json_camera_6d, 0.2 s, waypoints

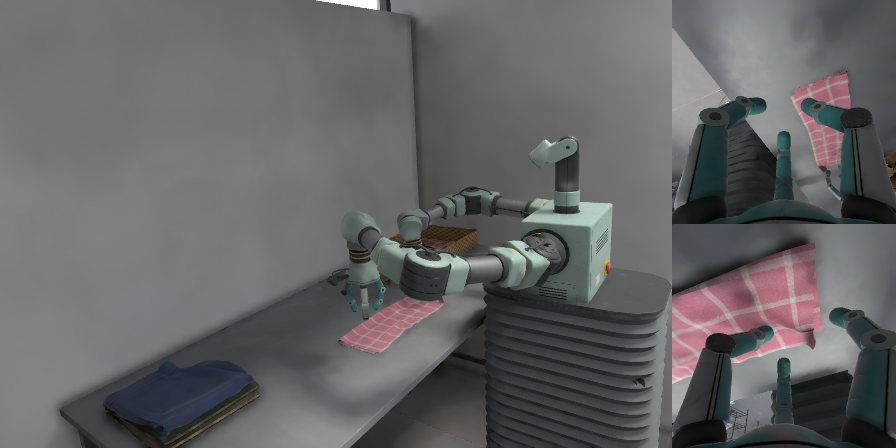R 307 227 1721, 23 96 18, 97 -22 -4, 65, tips 0 -22 146, 55 32 147, -31 18 147. L 79 232 1325, 9 94 33, -86 -9 50, 46, tips 0 31 147, 27 -16 147, -27 -16 147. Base. Camera 1492, -8 -97 -24
{"right": {"position": [0.307, 0.227, 1.721], "rotation": [0.001, -0.186, 0.983, 0.974, -0.222, -0.043], "gripper": 0.065, "thumb": [0.000, -0.022, 0.146], "index": [0.055, 0.032, 0.147], "middle": [-0.031, 0.018, 0.147]}, "left": {"position": [0.079, 0.232, 1.325], "rotation": [-0.499, 0.334, -0.800, -0.862, -0.093, 0.499], "gripper": 0.046, "thumb": [0.000, 0.031, 0.147], "index": [0.027, -0.016, 0.147], "middle": [-0.027, -0.016, 0.147]}, "base": [0.000, 0.000, 0.000]}

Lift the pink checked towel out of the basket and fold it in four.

{"right": {"position": [0.301, 0.233, 1.723], "rotation": [0.122, -0.199, 0.972, 0.966, -0.201, -0.162], "gripper": 0.065, "thumb": [0.000, -0.022, 0.146], "index": [0.055, 0.032, 0.147], "middle": [-0.031, 0.018, 0.146]}, "left": {"position": [0.080, 0.231, 1.325], "rotation": [-0.500, 0.324, -0.803, -0.861, -0.089, 0.500], "gripper": 0.046, "thumb": [0.000, 0.031, 0.147], "index": [0.027, -0.015, 0.147], "middle": [-0.027, -0.016, 0.147]}, "base": [0.000, 0.000, 0.000]}
